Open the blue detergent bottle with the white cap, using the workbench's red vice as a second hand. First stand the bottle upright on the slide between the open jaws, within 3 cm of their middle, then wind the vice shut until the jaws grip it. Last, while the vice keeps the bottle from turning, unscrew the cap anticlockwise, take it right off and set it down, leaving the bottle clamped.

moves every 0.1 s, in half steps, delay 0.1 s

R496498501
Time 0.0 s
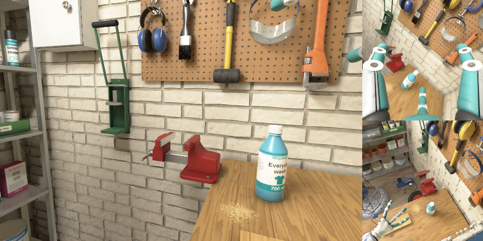C510 R552470322488507599599495512142t500418647i571541647m429541647e500484231

R495506509496504501500
R494520519492512503500
R494534531487518506500
R495542537485522508500
R495548541483524508500
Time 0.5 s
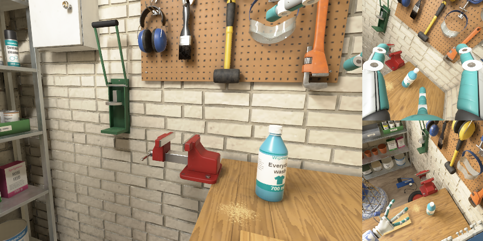C510 R552474325494511599600497507142t500418647i571541647m429541647e497486235

R499546538483526508500
R499544538483528508500e446538606
R497546539483526508500e450538610
R499552540481528509500
R498560547479532511500
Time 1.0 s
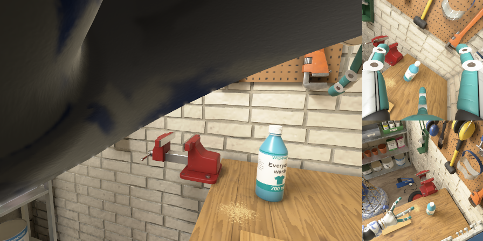C510 R552483333509522597599502490142t500418647i571541647m429541647e486493253

R497566553477534511500
R496570557475536511500
R496572557473536512500
R496574559474538514500
R494574563472538514500
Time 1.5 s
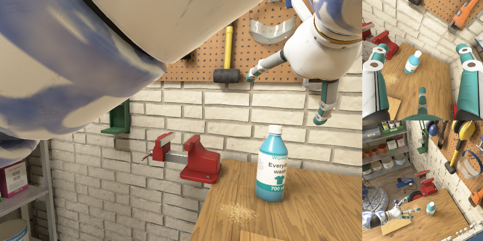C510 R553497342528538588594506467142t500418647i571541647m429541647e474498276

R497574565471540512500
R497576567471540512500
R497576567471542512500
R497574567471540512500
R497572567471540510500
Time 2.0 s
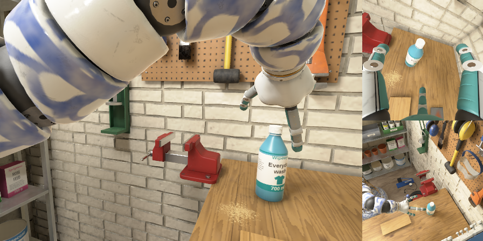C510 R554514354544556570582507443142t500418647i571541647m429541647e463500297

R499568565473540510500
R498560559477534507500
R498548549480528505500
R498528533486520504500
hold
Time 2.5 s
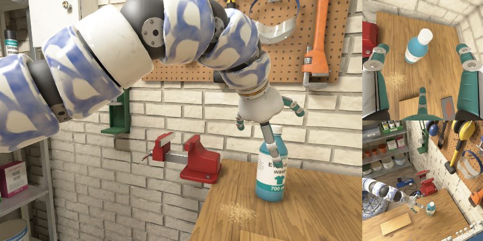C510 R554527364553569548566501425142t500418647i571541647m429541647e457502312

R497504508
hold
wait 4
R496498503
R494498503
hold
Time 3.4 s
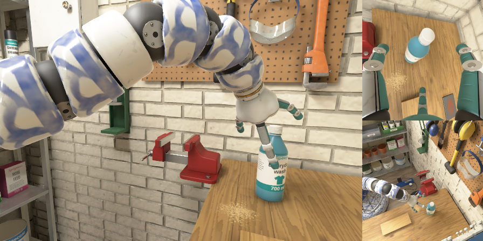C510 R554528365554571545563500423142t500418647i571541647m429541647e457502314

hold
hold
R498500502
R505510509
R517526518t500501500i499499500m501499500
R533546532i499500500m501500500
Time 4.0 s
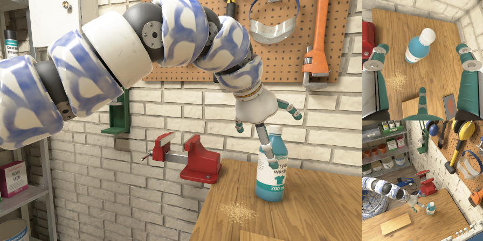C510 R554528366554571545563500423142t500418647i571541647m429541647e457502314

R546562542t500502500i499499500m501499500
R553572549t500506502i492496503m508496503
R555574551t500504500i496498500m504498500
R546568544t500504499
R538554531t500502499i500500498m500500498
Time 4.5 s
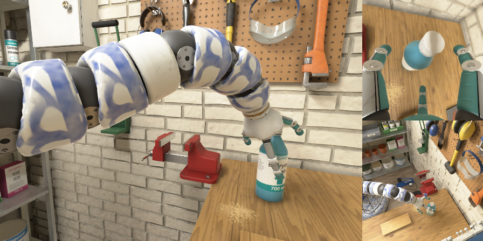C510 R563540374554571544563500423136t500423648i565538648m435538648e467504311

R525530519t500503500i498499499m502499499
Rt500505502i492495502m508495502
Rt500518503i476486503m524486503
Rt500504500i494497501m506497501
Rt500510501i486492501m514492501
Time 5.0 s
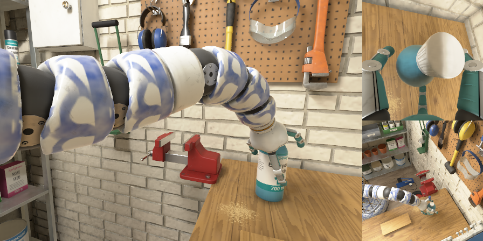C510 R568548378554571545563500423118t500431649i557533649m443533649e474504309

Rt500490497i514508497m486508497
Rt500492498
hold
hold
hold
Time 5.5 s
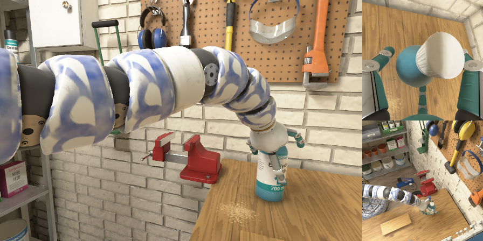C510 R568548378554571545563500423126t500428647i561536647m439536647e474504309

hold
hold
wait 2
Rt500513500i490494500m510494500
hold
Rt500511500i490494500m510494500
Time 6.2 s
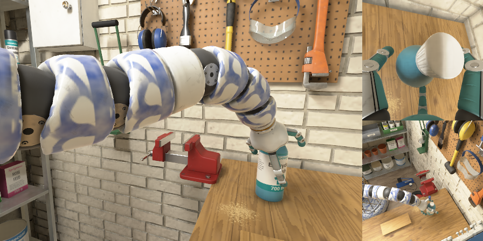C510 R568548378554571545563500423126t500429647i562536647m438536647e474504309

Rt500505500i490494500m510494500
Ri490494500m510494500
Rt500503500i490494500m510494500
Rt500506500i490494500m510494500
Rt500508500i490494500m510494500
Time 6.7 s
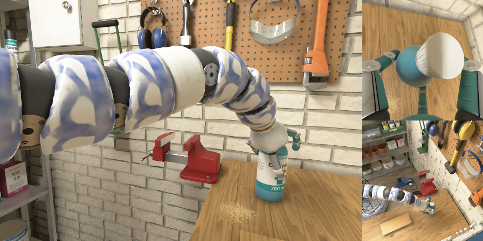C510 R568548378554571545563500423093t500442647i545526647m455526647e474504309

R498496500t500496500i490494500m510494500
Ri490494500m499500500
Rt500495500i489494500m498500500
Ri489494500
R496498503t500503500i495497500m501500500
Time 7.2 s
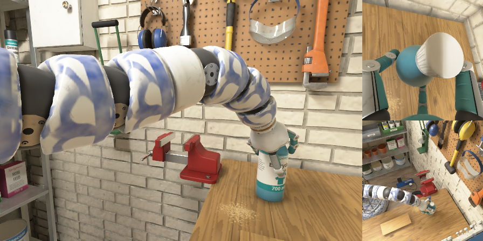C510 R568547378554571545563500423079t500439647i531518647m460523647e474504309

Rt500518499i485491494m518490496
Rt500532496i472483484m533481488
Rt500540491i462477473m542475478
Rt500538492m539475480
Ri467477477m529474484
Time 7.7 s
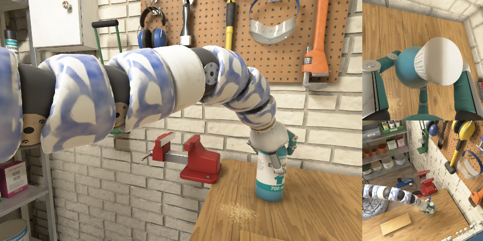C510 R568547378554571545563500423065t500445646i524517645m471523645e475504309

Ri471476479m518472487
Ri472475480m517472488
hold
Ri474475481m517471487
hold
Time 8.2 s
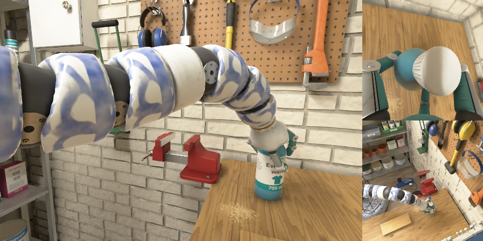C510 R568547378555571545563500423059t500445646i520517644m478523644e475504309

R496492501
R496472501500498500500i477475482m516472487
R494440503
R493402505498496500500i480474483m517472487
R487374508498496500500
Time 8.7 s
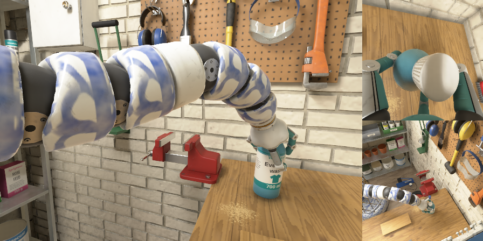C510 R568544378554571545564500423059t500444646i517517643m474520644e474503310

R482354513498496500500i482474484e508416517
R469356522498494500500e501416522
R450366537498492500500i483473484m517473487e490420530
R428390552496492503500i484473485m517473488e473432542
R408412569496490503500e457446552
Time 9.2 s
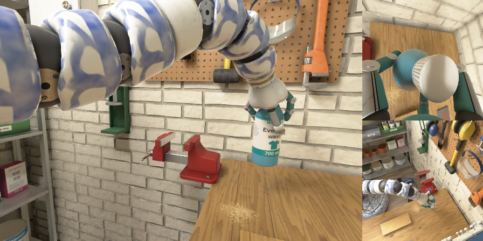C510 R564520381553572546566499425059t500444646i517516643m474520645e474489314

R396440579494490503500i485472485m515472488e443460558
R386464586494488503500
R383480588496488501500
R381490589496488503500t500538492i487471485m514473488
R379492589496488503500
